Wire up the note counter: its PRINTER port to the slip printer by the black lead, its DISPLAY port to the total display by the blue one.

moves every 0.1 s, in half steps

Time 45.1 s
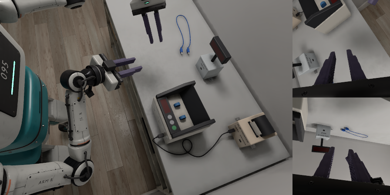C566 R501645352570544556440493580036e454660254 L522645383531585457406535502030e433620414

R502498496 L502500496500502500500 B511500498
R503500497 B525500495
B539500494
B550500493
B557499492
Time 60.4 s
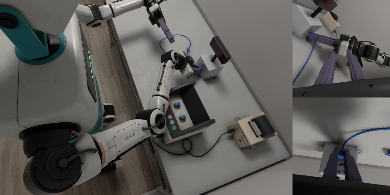C566 R584690379571565525467500594015e514638290 L543660400546516413465413466030e447650422

hold
hold
R515500505
R510500502
R504500500
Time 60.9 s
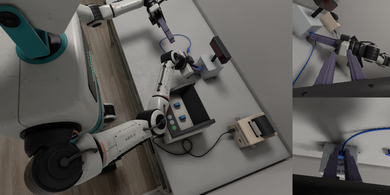C566 R584690379572565526466500594015e514639290 L544661400546515413465413466030e447650422

R498500499
R498500499
R498500499
hold
hold
R498500499500500500519
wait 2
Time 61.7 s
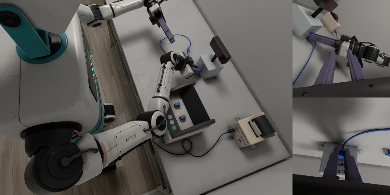C566 R584690378572564527466500594015e514639289 L544661400546516413465413466030e447650422

hold
hold
hold
R493494497 L502502501505504498500
R479482493 L506506501513510495500
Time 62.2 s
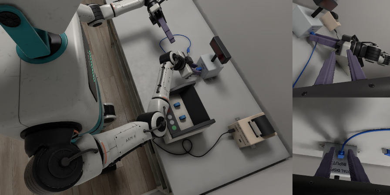C566 R582689378572564527466500594034e515640288 L544661400545517412463414464030e448650422

R470468489 L513510501519516491500
R466456487 L514514502523520488500
R464456488503506497500 L516516503527522490500
R463466490508512493500 L516514503527522490500
R464478492510516492500e490512502 L516514503527522488500
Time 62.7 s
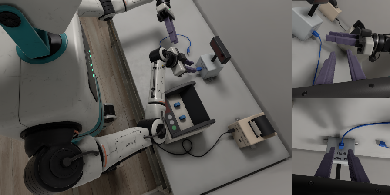C566 R572679375576561525471497596034e515643283 L548665401530534411447428455030e462642423

R468484494512518492500 L515514505527522488500
R470486493513518491500 L517514506527520488500
R471488491514516489500 L517514506527520488500
R473486492514516489500 L517516506527522488500
R473488492516514490500 L519514507527522488500
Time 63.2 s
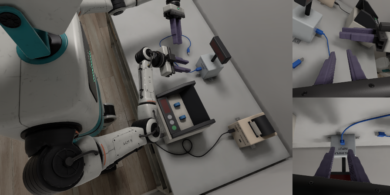C566 R564675373584550520485485598034e510647284 L553669402517553417430447452030e475632422

R473488492518512490500 L518514508527522488500
R475488488518512490500 L518514508527520488500
R476488489517512488500 L518514508527520488500
R476488489517510488500 L518514508527522488500
R475488488518510489500 L518512508527522488500
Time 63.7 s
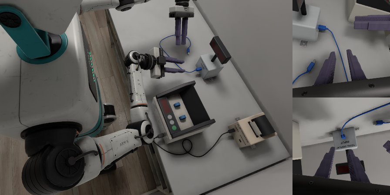C566 R557672370591538518493470595034e505652283 L558673404508571430415468458030e484623419

R476486489520510489500e489510495 L520512509527520488500
R476488489520508489500 L522514510527520488500
R479488488520506489500 L520514509527522488500
R479490488519506491500 L520512509527522488500
R479488488518504490500 L522512510527522488500
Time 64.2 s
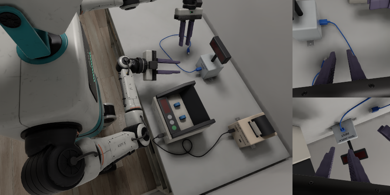C566 R551669367595526518496453588034e502655281 L563676407504586450405487470030e490618415

R483490490515504491500 L522512510526522487500
R486494492511504494500 L522512510526522487500
R491496496508502497500 L521512512527520488500
L522510510527520488500
R500500500 L522510510526522487500
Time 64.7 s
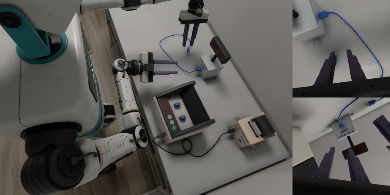C566 R548667365596521518496446584034e500657279 L569679410506596472401503490030e492618413

L522510510526522487500
L520510509525518489500
L516508507519514493500
L511504505511510494500
L505500502
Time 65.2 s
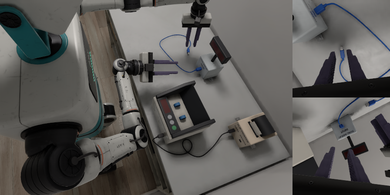C566 R548667365596521518496446584034e500657279 L573681412511599487401512505030e492619412

hold
hold
L500500500
L501514498
L502540495
L503554493499502502500
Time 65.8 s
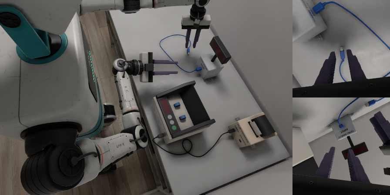C566 R548667365596521518495446584034e500657279 L574685411511599487401512505030e492620411

L505552494
L504544495
L502536495
L503524497
L503510499
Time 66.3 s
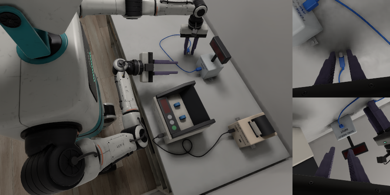C566 R548667365596521518496446584034e500657280 L575696410510599487401511506030e494622406

hold
L499500502500500500470
hold
hold
hold
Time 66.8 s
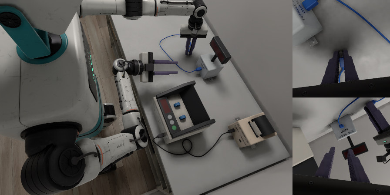C566 R548667365596521518495446584034e500657279 L575696410510599487401511506012e494622405

hold
hold
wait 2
L497474503
L495448502
L492450490493492506500
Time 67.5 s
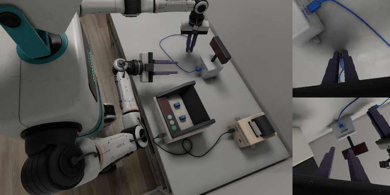C566 R548667365596521518495446584034e500657279 L574689410510599487401511505012e493622408

L489466475484482510500
L490478465478478514500
L488482464478478514500
L487484461478478514500
L487484461477476516500
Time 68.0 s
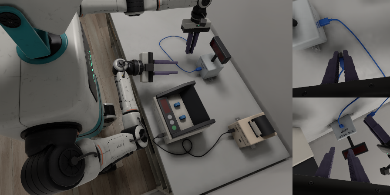C566 R548667365596521518496446584034e500657279 L571684401502595468402496483012e496618406

L489484462477476516500
L489484462478478514500
L488484464478478514500
L488482464478476514500
L489482462477476516500
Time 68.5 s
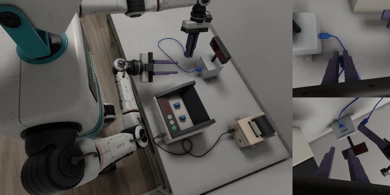C566 R548667365596521518495446584034e500657279 L568679390499586449409477464012e496619405

L491484463477476516500e489508510
L491484463478476514500e484518515
L490482465478478514500e479526512
L491482463476478513500e481532509
L491482463475476515500
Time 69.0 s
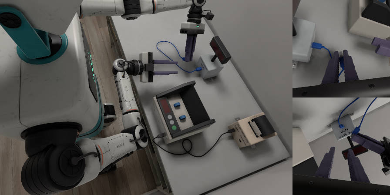C566 R548667365596521518495446584034e500657279 L565674380501573432424457452012e492624408

L491480463477476516500
L492482464478478514500
L492482464476478513500
L492482465476476513500
L492480465478476514500
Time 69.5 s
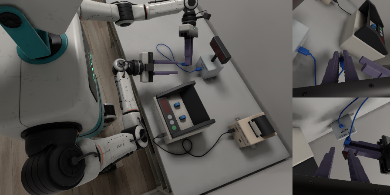C566 R548667365596521518495446584034e500657279 L563669370509558419443437448012e485635409

L493480466478478514500
L495484473481482513500
L496490480485486509500
L498494490
L499498497497498501500
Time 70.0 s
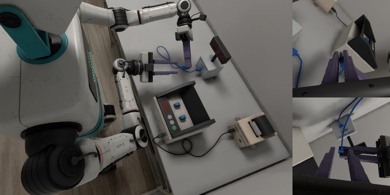C566 R548667365596521518495446584034e500657279 L562666365515548414455426450012e478643409

hold
hold
R523502506
R546506510501500498494e516486503
R549508509e518486504
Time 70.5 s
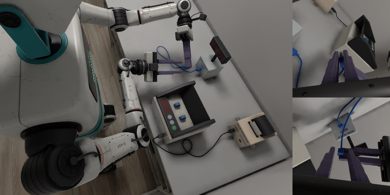C566 R554668366596520518495446584034e502656280 L562666365515548414455426450012e478643409

R537508506
R520504505
hold
R500500500
R500500500500500500472
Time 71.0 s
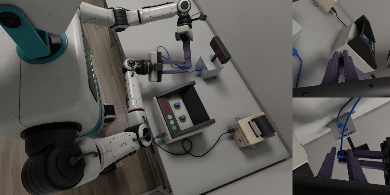C566 R558669367596520518495446584018e503655280 L562666365515548414455426450012e478643409

hold
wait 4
L499500497500500500518
hold
hold
hold
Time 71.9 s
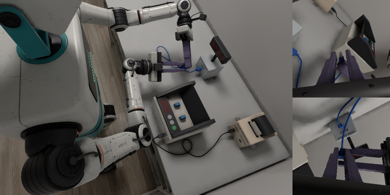C566 R558669367596520518495446584015e503655280 L562666364515548414455426450030e478643409

hold
hold
L499494511
L496484529
L492478541
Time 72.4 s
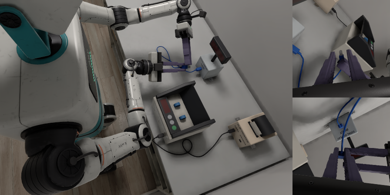C566 R558669367596520518495446584015e503655280 L561664368515548414455426450030e478642410

L493478539
L496484527
hold
hold
L500500500
hold
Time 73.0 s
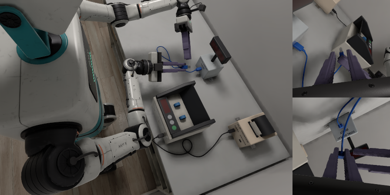C566 R558669367596520518495446584015e503655280 L560661373515548414455426450030e478639413

B496500501
B483500502
B467500504
B456500505
B454500505
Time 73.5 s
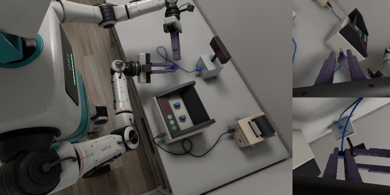C566 R543669365596520520494446584015e492655278 L545661371516548414455426450030e465639410

B462500505
B476500503
hold
R504504500499500502500
hold
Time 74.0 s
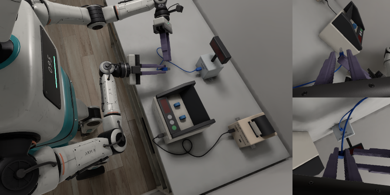C566 R534669363596520520494446584015e481655276 L537661369517548414456426449030e453640407

hold
hold
hold
R488508483491496505500
R474516466483490508500
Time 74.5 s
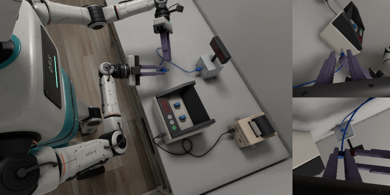C566 R532670361595524522493450586015e482655274 L536661369517548414456426450030e453639407

R464522455478486510500
R459526450475486511500
R454526451473486512500e510506450
R452526452472486514500e511504457
R450524455472486514500e506504463
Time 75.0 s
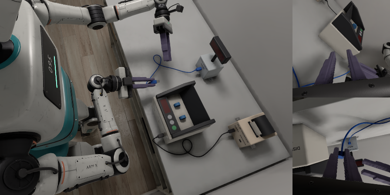C566 R520677348587540527484470594015e484658259 L536661369517548414456426450030e453639407

R448524454474486513500e501504465
R452526452474486513500e501502463
R458528448472484514500
R469526444472484514500
R476526441473486512500
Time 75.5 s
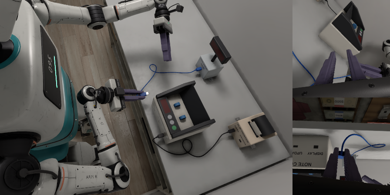C566 R509684333577557528471492595015e485659248 L536661369517548414456426450030e453639407

R484522449478490510500
R490516460483492508500
R495508478
hold
hold
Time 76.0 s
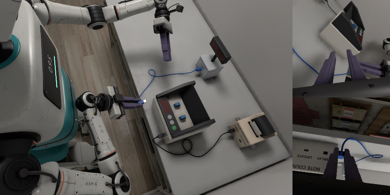C566 R507687326573563526467500594015e486658241 L536661369517548414456426450030e453639407

hold
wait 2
R502500501
Re507496503
hold
hold
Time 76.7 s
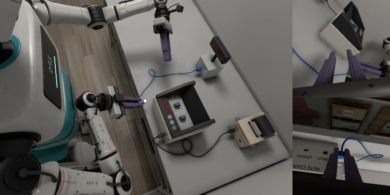C566 R507687326573563526467500594015e487657241 L536661369517548414456426450030e453640407

hold
R513508482498500504500
R526514461498500505500
R532516455498500508500
R529514461499500506500
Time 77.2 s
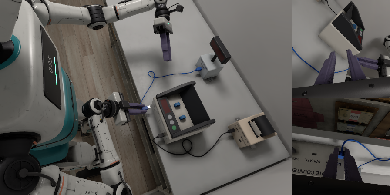C566 R512690319570567525467500594015e488655233 L536661369517548414456426450030e453640407

R524508476498500504500
R518504490
R515502500
R514500504e510492502
R513498506
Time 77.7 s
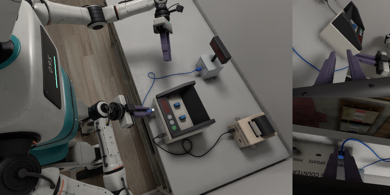C566 R517690317570567524467500594015e490652229 L536661369517548414456426449030e453640407

R514500504
hold
hold
hold
R512502503
R519502507
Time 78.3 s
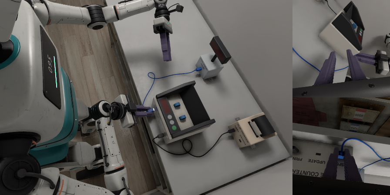C566 R518690318570567524467500594015e490652229 L536661369517548414456426449030e453639407

R523502508501500498500
R526502510502500496500
R521502507
hold
hold
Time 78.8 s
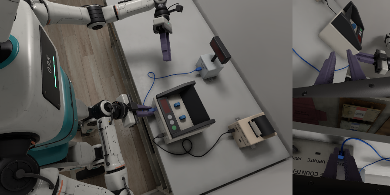C566 R519690318570567524467500594015e491652229 L536661369517548414456426449030e453639407

R515502505
R510502502
R502502501
R498502499
R496502498
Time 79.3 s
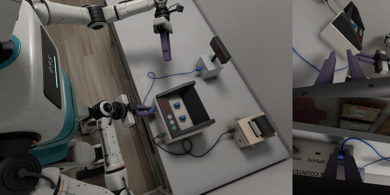C566 R519690318571566525467500594015e490652229 L536661369517548414456426450030e453640407

hold
hold
R496502498500500500517
hold
hold
hold
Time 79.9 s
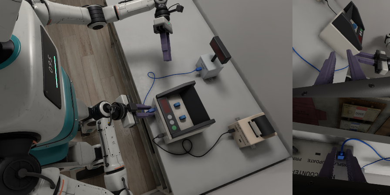C566 R519691318571566525467500594032e490652228 L536661369517548414456426450030e453639407

R498500499
hold
R490488498 L500494500500500500509
R471468491e505498504 L500484500
R461452498500500500508 L500474500500500500519
